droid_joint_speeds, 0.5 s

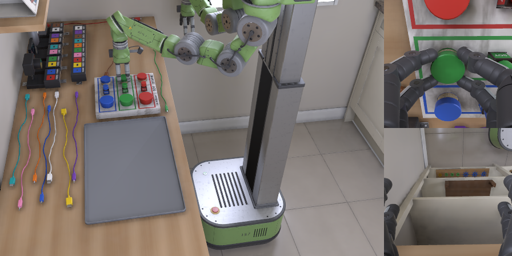R joints 73 -31 78 62 126 141 -37, 188 -543 16, 0 0 -100, 0 100 0, 126, tips 18 -74 147, 18 74 147, -18 74 147, -18 -74 147. L joints -34 25 52 26 46 -129 -11, 535 -109 56, -1 0 -100, 2 100 0, 21, tips 21 17 146, 18 -20 146, -18 -20 146, -18 20 146. Torso joints 728. Base. Camera 551 1483 1157, -15 -74 -66, -98 17 3

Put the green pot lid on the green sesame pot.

[0.00, 0.00, 0.00, 0.00, 0.00, 0.00, 0.00, 0.00, 0.000, 0.000, 0.000, 0.000, 0.000, 0.000, 0.000, 0.000, 0.000, 0.000, 0.000, 0.000, 0.00, 0.00, 0.00, 0.00, 0.00, 0.00, 0.00, 0.60, -0.003, 0.035, 0.000, 0.000, -0.030, 0.002, 0.000, -0.031, 0.002, 0.000, 0.029, 0.002, 0.000, 0.000, 0.000, 0.000]
